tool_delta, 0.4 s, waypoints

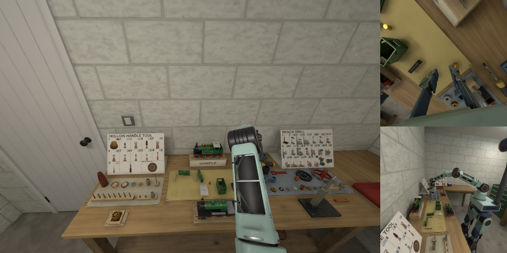R 354 671 625, 0 100 -1, 46 0 89, 35. Base. Camera 760, 0 48 88, 100 0 0

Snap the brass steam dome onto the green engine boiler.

R482544522498500487500 B500500500
